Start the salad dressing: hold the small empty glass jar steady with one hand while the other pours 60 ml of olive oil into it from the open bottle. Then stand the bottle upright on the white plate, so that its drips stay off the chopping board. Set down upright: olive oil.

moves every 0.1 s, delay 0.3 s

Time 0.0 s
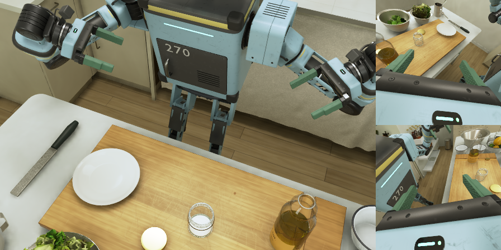C550 R458649439592539492493496400110e391686490 L579662412414546476475506597110e641706458

hold
R504502497500502500500 L499501496500499500500
R509506491500505500500 L498503491500498500500
R516510484501509500500 L498507484500496501500
R521514479501513500500 L497509479500495501500
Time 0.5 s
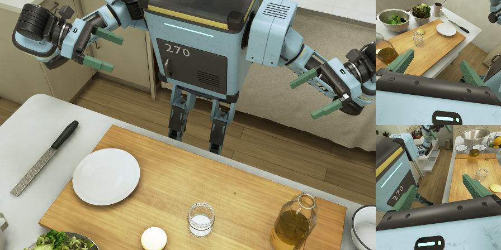C550 R458649439592539491492496400110e391686490 L578662412414546475475506597110e641706458

R524518475501515500500 L496511475500494501500
R525521472501517501500 L496513473500493501500
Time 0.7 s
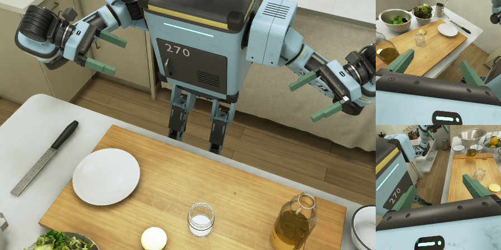C550 R461651436591539487488496401110e391687490 L578663409415545474473506596110e641705458

R526523471501518501500 L498515471500492501500
R525525471501519500500 L499516471500492501500
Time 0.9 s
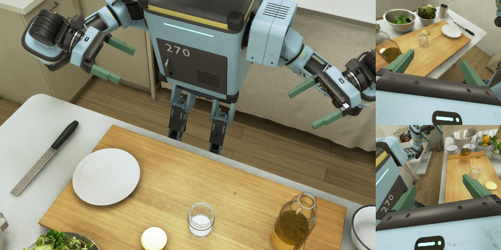C550 R466654431589539478477497403110e392688490 L577665404416545470469505595110e640706458

R524526471501519500500 L499517472500493501500
R523527471501518500500 L500517473500493501500
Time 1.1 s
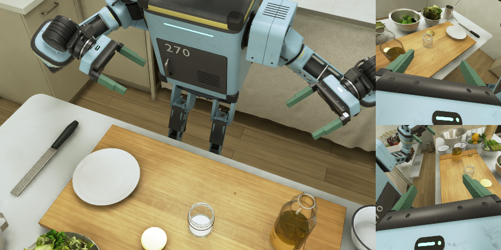C550 R472659425585540467465498406110e393690489 L576668398417544466464505593110e640706458

R521528471501518501500 L502518474500492501500
R520530471501519501500 L503519475500492501500
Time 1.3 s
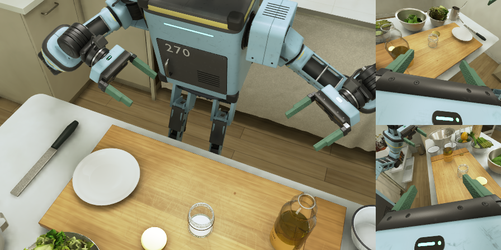C550 R477665419580540455452498412110e394691488 L576672391419544461459504591110e640707458

R519530471501519500500 L504521475500492501500
R518531472502518500500 L505522476500493501500
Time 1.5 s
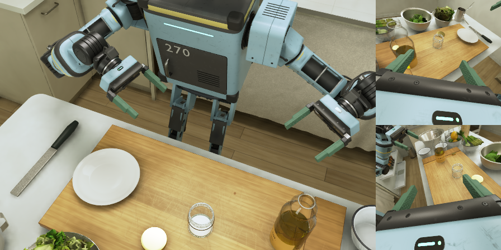C550 R482671412573541446441499419110e396693486 L576676386421543457454504589110e639708458

R517533471501515501500 L505522477500493501500
R517535471501511501500 L506523478500492501500
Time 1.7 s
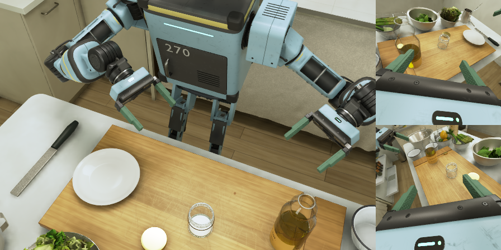C550 R487677406565542436430499428110e400694483 L577680380423543453449503586110e639709459

R518537471501507500500 L507524479500492501500
R518538470500503500500 L507524480500493501500
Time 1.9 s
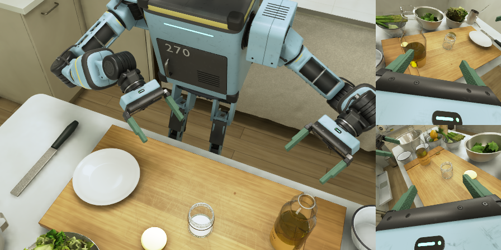C550 R491684400556542429422500438110e405698480 L578685375425542449444503583110e638711459

R517539469 L507524481500493501500
R515540469 L507525482500492501500
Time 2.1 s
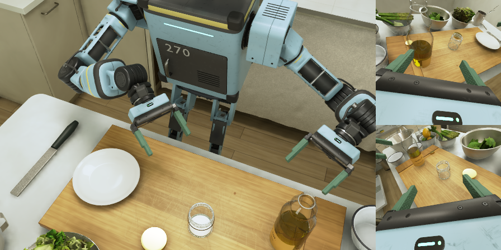C550 R495691394551543426417500444110e411701477 L580690370428542444439502580110e637713460

R513536470 L506524484500493501500
R510531472 L503521486500496501500
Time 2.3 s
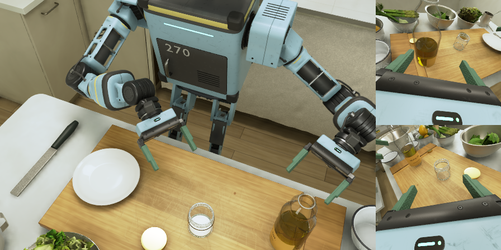C550 R499700387550543425417500445110e417705475 L581696365431541441435501576110e636715460

R507522475 L499516488500498500500
R505514479 L495510491
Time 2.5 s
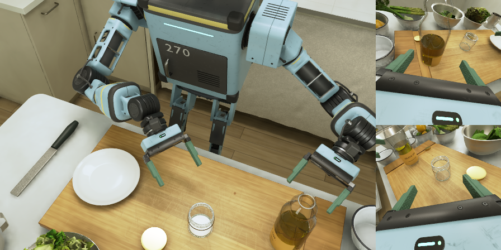C550 R502708380550543425417500445110e422708474 L583701362434541437431501572110e635717461

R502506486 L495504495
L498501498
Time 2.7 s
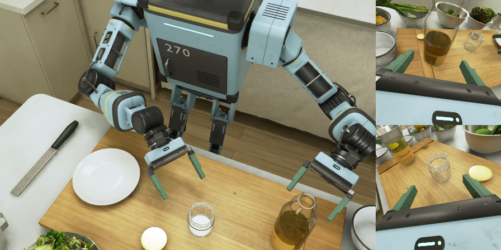C550 R504714374550543425417500445110e427709472 L583705359435540435429500571110e633719461

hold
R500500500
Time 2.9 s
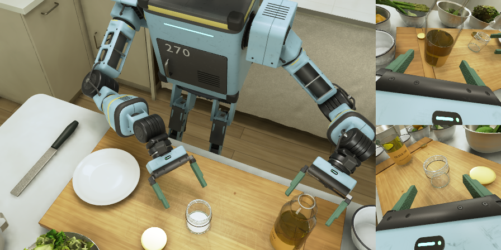C550 R506717370550543425417500445110e430709471 L582707357436541435429500571110e632719460

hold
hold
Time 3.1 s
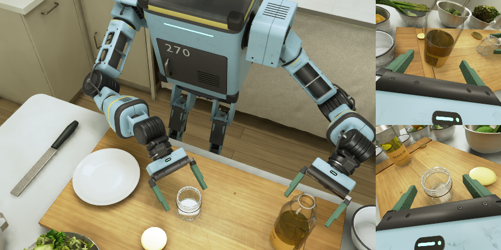C550 R505717370550543425417500445110e431708470 L582707357436540435429500570110e632719460

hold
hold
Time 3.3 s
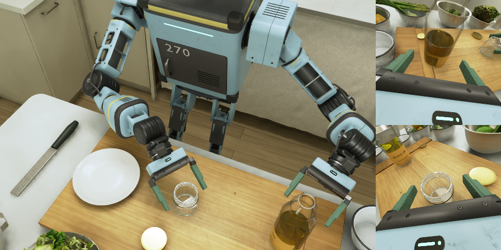C550 R505717369550543425417500445110e431708470 L582707357436540435429500570110e632719460

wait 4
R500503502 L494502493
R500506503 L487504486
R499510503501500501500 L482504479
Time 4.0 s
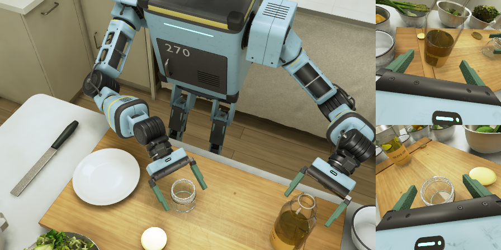C550 R505717369550543425417500445110e431708470 L582707357436540435429500570110e632719460

R499511503 L478504477
R499510503 L480503479
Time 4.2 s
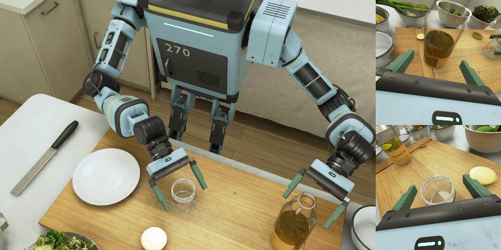C550 R506718370550543425417500445110e431709470 L580708355436540435429500571110e632719459

R499508502 L484501484
R499504502 L489500489
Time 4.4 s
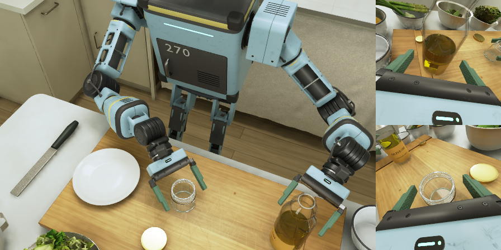C550 R505720371550544425417500445110e431710471 L576709350436541435429500570110e630718455

R499502502 L492500493
R499501501
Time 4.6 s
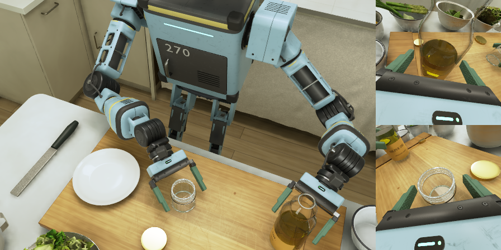C550 R505722371550544425417500445110e431711472 L572710345436541435429500570110e628717450

L499500499
hold
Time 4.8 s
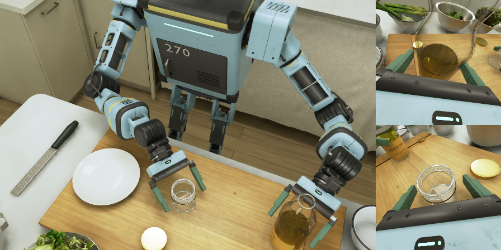C550 R505723372550544425417500445110e431712472 L569710343436541435429500570110e626717447

hold
R500499500500500500460 L500500500500500500460
